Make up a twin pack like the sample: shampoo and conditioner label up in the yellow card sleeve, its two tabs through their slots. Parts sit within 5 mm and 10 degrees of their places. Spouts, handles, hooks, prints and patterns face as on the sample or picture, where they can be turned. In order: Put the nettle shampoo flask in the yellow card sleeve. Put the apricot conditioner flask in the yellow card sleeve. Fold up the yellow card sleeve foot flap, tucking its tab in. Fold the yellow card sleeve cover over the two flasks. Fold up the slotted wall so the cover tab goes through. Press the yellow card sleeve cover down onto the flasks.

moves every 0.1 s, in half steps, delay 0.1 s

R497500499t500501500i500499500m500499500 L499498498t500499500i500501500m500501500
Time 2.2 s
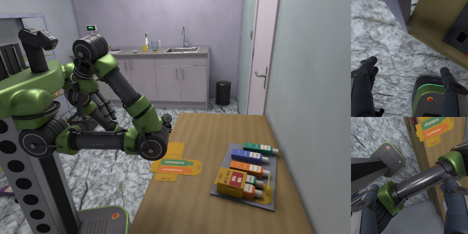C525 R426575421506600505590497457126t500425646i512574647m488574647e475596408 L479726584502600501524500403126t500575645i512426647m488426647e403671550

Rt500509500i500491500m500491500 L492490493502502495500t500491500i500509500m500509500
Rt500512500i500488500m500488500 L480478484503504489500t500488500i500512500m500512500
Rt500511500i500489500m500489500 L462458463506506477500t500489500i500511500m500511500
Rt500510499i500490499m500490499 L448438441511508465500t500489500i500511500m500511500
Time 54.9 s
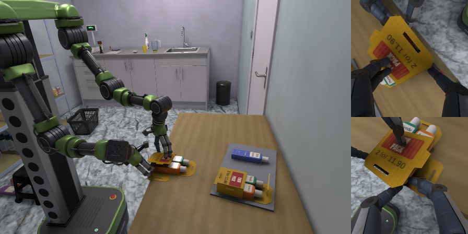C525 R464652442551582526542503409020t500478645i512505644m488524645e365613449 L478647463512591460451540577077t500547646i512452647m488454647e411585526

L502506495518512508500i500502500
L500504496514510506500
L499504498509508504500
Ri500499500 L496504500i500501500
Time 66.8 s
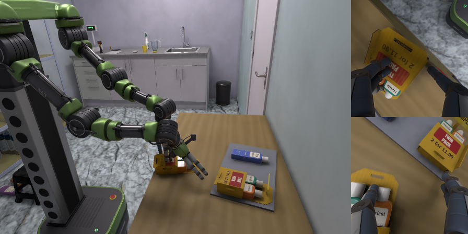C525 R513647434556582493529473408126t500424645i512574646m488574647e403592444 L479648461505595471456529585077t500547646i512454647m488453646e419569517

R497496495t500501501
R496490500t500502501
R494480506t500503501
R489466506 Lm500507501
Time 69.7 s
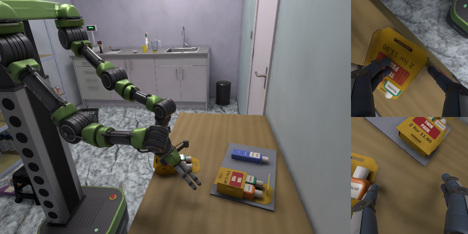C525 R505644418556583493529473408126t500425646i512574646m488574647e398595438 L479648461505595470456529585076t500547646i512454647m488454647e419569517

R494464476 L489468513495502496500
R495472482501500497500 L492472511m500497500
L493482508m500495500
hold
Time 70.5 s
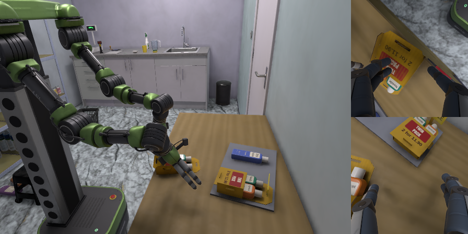C525 R505639414557582493528473408126t500425646i512574646m488574647e398594436 L477644463507595468458532585076t500547646i512454647m488455647e414579521

hold
R496496502
L497498504
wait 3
R487488493498500496500 L494492514487504489500t500509500i500492500m500491500
R479476482500500491500 L490484528477508478500t500517500i500483500m500482500
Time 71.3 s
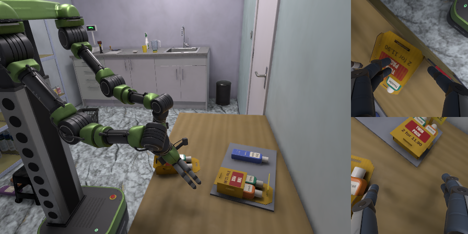C525 R505639414557582493528473408126t500425646i512574646m488574647e398594436 L477644463507595468458532585076t500547646i512454647m488454647e414579521

R463456465500500484500 L483470550467508468500t500524500i500476500m500478500
R451440451499500478500 L477452567461508462500i500480500m500480499
R448436449499500478500 L472442579464506462500t500511500i500487499m500487499
R453446455500500479500 L472438583468504465500t500506499m500493499
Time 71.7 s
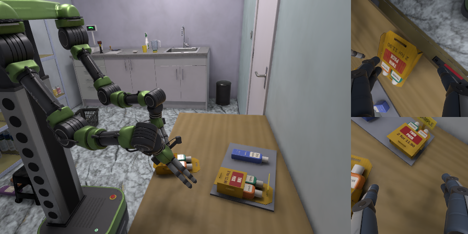C525 R501634409562578493527471408126t500425646i512574646m488574647e394597435 L476641468517588456466548581120t500569646i512431647m488433647e404594532

R469464471 L475444572474502473500
R484480483500500491500 L482456560480500479500t500502500
L487472539
hold
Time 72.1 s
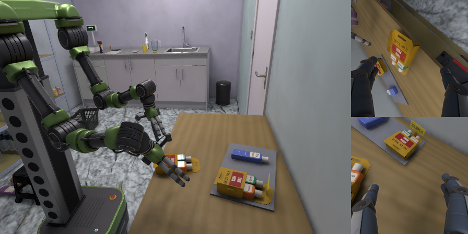C525 R495627404569572493524469408126t500425646i512574646m488574647e388600433 L473632479531575442477565572126t500575645i512426646m488426646e392606544

hold
L497496504
hold
hold
hold
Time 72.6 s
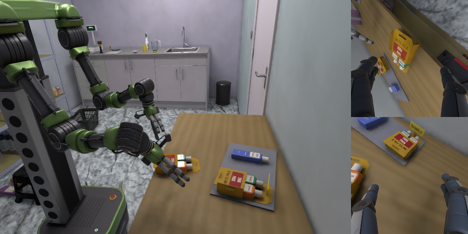C525 R495627403570572493524468408126t500425646i512574646m488574647e388600433 L472630481532574441478567571126t500575646i512426646m488426646e390607547

hold
hold
L501500502
hold
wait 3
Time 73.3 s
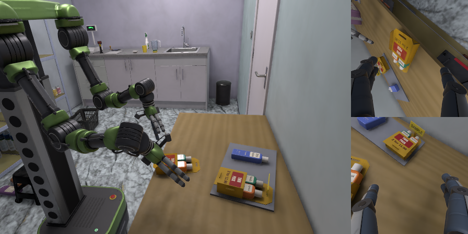C525 R496627403570572493524468408126t500425646i512574646m488574647e388600433 L473631481532574441478567571126t500575646i512426646m488426646e390607547

hold
hold
hold
hold
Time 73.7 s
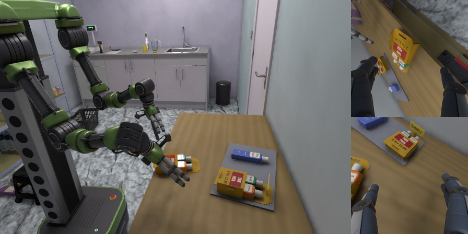C525 R496627403570572493524468408126t500425646i512574646m488574647e388600433 L473631481532574441478567571126t500575646i512426646m488426646e390607547

hold
hold
hold
hold
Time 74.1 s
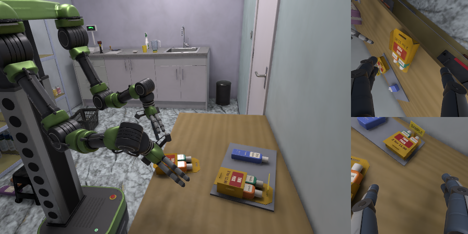C525 R496627403570572493524468408126t500425646i512574646m488574647e388600433 L473631481532574441478567571126t500575646i512426646m488426646e390607547

done
